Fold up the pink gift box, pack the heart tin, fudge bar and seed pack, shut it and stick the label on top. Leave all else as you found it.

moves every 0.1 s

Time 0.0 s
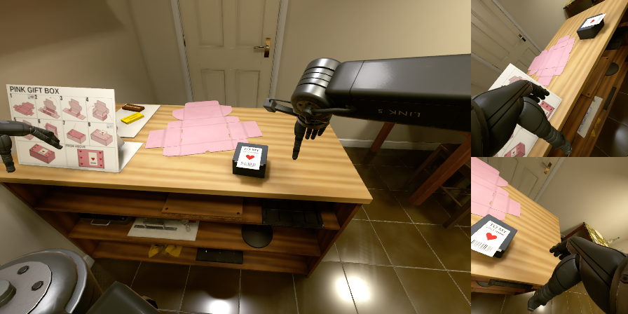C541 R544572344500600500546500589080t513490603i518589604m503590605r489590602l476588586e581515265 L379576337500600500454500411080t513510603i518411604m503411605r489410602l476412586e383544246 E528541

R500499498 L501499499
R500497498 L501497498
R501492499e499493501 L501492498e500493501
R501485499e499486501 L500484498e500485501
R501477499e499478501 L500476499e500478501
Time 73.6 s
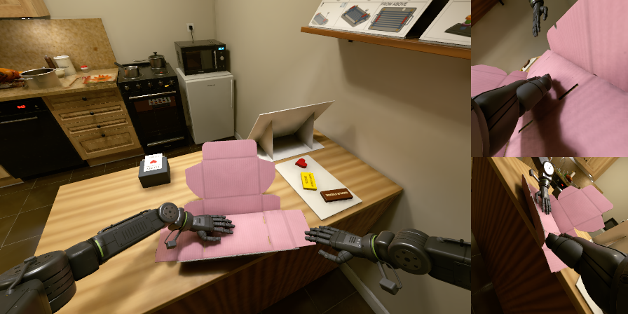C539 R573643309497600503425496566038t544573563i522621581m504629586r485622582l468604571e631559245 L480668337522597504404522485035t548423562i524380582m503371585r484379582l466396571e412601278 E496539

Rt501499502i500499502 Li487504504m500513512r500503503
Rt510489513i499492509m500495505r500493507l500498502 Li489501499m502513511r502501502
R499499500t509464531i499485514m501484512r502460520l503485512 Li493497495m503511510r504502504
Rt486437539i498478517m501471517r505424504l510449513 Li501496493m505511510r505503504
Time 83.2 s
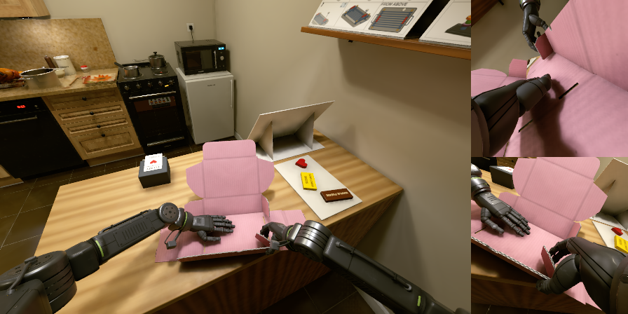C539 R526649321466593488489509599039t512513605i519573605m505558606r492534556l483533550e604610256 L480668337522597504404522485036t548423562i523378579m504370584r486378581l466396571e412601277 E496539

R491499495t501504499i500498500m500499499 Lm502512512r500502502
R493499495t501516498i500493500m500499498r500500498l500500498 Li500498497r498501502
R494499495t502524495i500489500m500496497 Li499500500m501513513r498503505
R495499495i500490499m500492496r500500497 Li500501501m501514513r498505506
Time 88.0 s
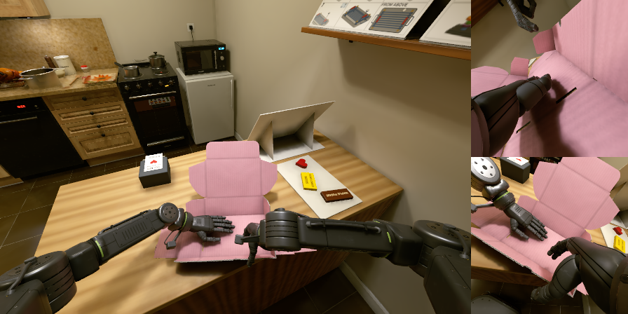C539 R512635310477594475495525597066t513500604i520579605m506579605r492534555l482533550e599590288 L480668337522597504404523486036t548423562i522379581m504370585r485378581l466396571e413601277 E496539

R500502500 Li500502502m498511511
R500512503e499496503 Lr500501501
R500524506e498493506 Li500502502m499512511r500502502
R500532508e497493507 Li500502503
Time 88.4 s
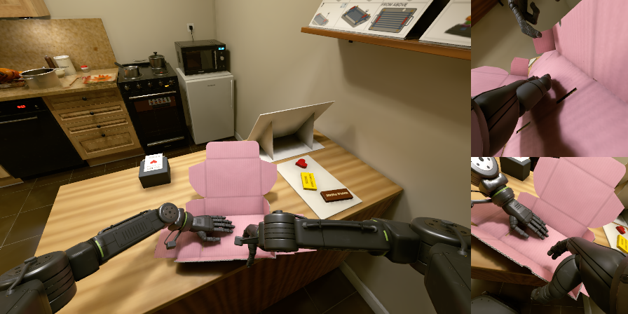C539 R511640312477594474495525597066t513500604i520579605m506579605r492534555l482533550e598588289 L480668337522597504404522486035t548423562i522380581m504370585r485378582l466396571e413601277 E496539

R500535508e495501503 Lr500502503
R500535508 Lm498513512
R500534507500500500500 Lm498511511
R500528505 Li500502501m498510510r501501501
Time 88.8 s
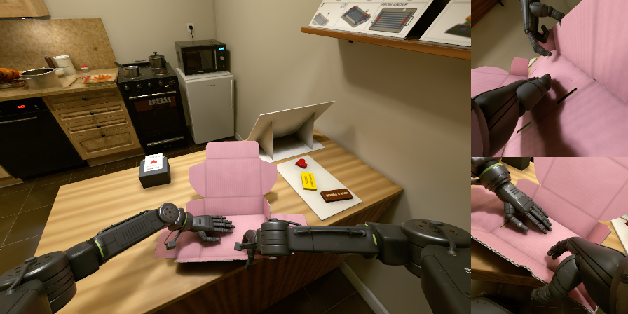C539 R511652314477594474495526596066t513500604i520579605m506579605r492534555l482533550e596590289 L480668337522597504404523486035t548423562i522380582m504371585r485378582l466396571e413601277 E496539

R500520502 Li500499498m498509509r500497496
R501511501 Li500498497m498509510r500496493
R501506500 Li500500499m498508510r500496493
Rt499501501m499501501 Li500501501r500501501
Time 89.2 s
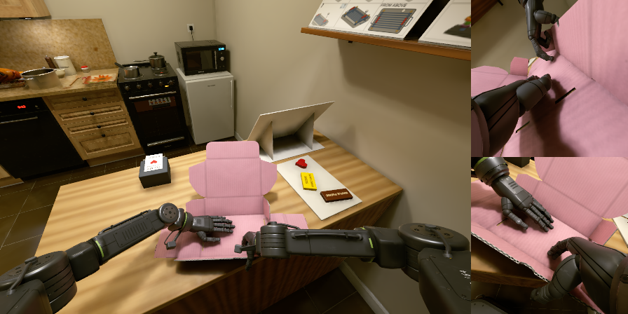C539 R511655315477594475495525597066t513499604i520579605m506578604r492534555l482533550e596592289 L480669337522598504404522485036t548423562i522379579m503369584r485375576l466396571e413601278 E496539

Lm499509510r500503504
Lm500503504r500503505
Li500501501m500499499r500502503
Rt499504501m499502502 Li500501503m500496495
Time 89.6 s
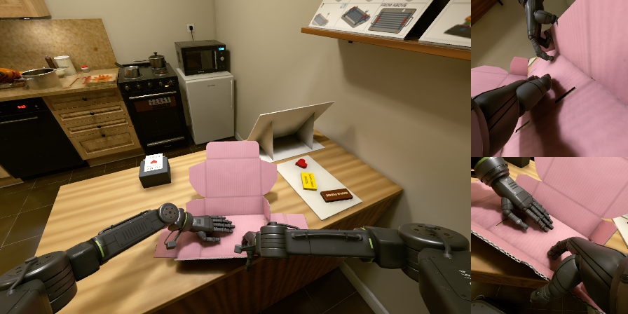C539 R511655316477594475495524597068t513498604i520579605m506577604r492534555l482533550e596592289 L480669337522598504404522485037t548423562i522378579m504368582r485377580l466396571e413601278 E496539

Rm499503502 Li500504506m500496493r500502503
Rt499505501 L500494500m500496493r500504505
L500481499i500508509r500506507
Rt500505500m498504501 L491468496499498502500i500506506m500500501r499503503
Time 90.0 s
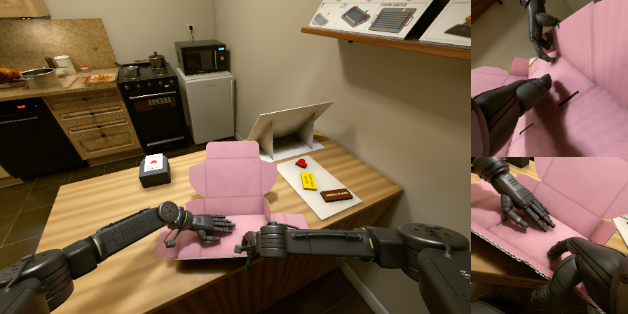C539 R511655315477594475495524597066t512499605i520579605m506577605r492534555l482533550e596592289 L480665337520598504403520485036t548423562i522383586m504366578r485381585l466396571e412599278 E496539

L476459490499493501500i500500499m500502503r500501500e461471490
Rm498505501 L463457485500489501500i500497496m500504505r500498497
Rm498506501 L456460480499487501500i500496495m500504505
L453466477499484501500i500497497m500503504r500498498
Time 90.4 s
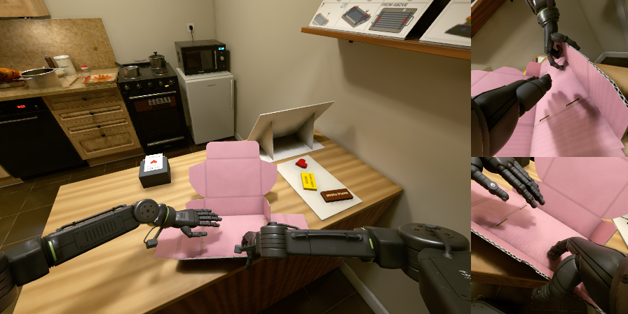C539 R511655315477594476495524597063t512502604i520579605m505577605r492534555l482533550e596592289 L467651332518598506406519473035t548423562i523381583m504370584r485379583l466396571e397589272 E496539

Rm498507501 L453474474498481502500
Rt500501500 L453481472497478503500
L454485471497477503500
Rt500500501m498508501 L454486471497477503500
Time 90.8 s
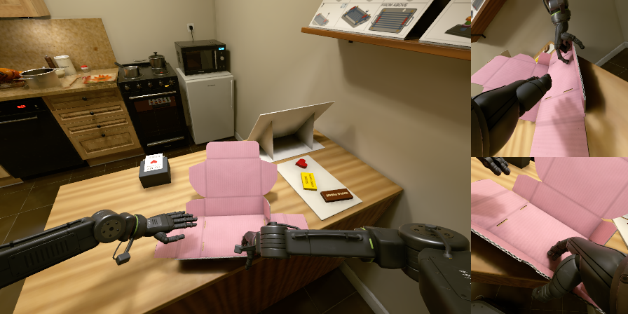C539 R511655315477594476495524597063t512502604i520579605m505577605r492534555l482533550e596592289 L450644323513599508416515448035t548423562i523380581m504371586r485379582l466396571e383578257 E496539

L454486471497478504500
L464488478498483503500
Rt500501500m499509502 L480493488498490502500
Rt501501500
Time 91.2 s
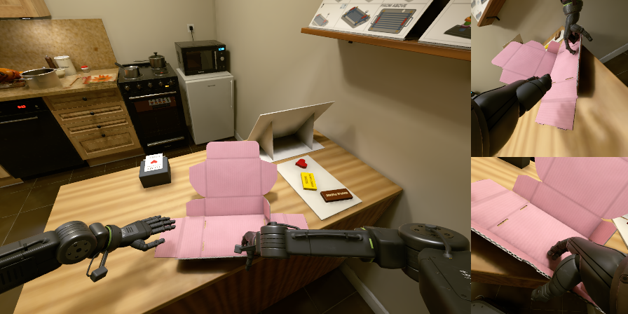C539 R511655316477594476495524597065t512500605i520579605m505578605r492534555l482533550e596592289 L439641316508599508427511433035t548423562i523380581m504371586r485379582l466396571e376570245 E496539

hold
Rm499509501 L501500500500500500500
Rt500501500m499510501
hold
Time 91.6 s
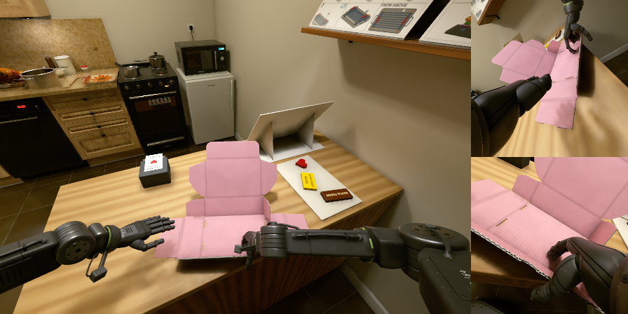C539 R511655316477594476495524597065t513500605i520579605m505577606r492534555l482533550e596592289 L438641316508599508427511433035t548423562i523380581m504371586r485379582l466396571e376570244 E496539

Rt500501499m499511500 Ll500499499
Rm499512500 Lt503502501i500502502m500501500
Lt512514512i499509509m501507506r501509508l500501500
Lt511537529i498520517m501517513r502543520l503522516
Rt500499500m499513500 Lt490561539i498526519m501528516r505577501l510556512
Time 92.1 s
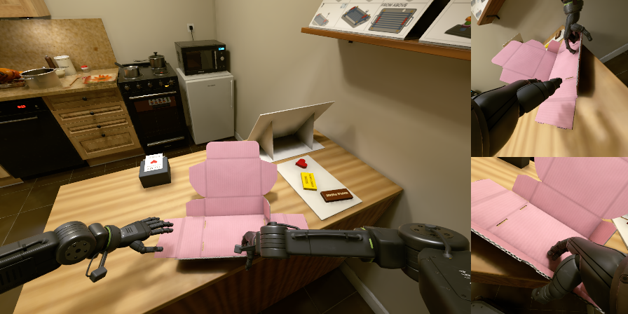C539 R511655316477594476495524597064t513501604i520579605m505577605r492534555l482533550e596592289 L438641316508599508427511433045t561446582i521393594m504383596r486406599l468408581e376570244 E496539

Lt453570530i499519513m501528513r506574468l515567486
Rm499514500 Lt454548515i499512506m501520507r504542455l511547468
Lt471530500i499507503m501511502r502511470l508517471
Ll504501486
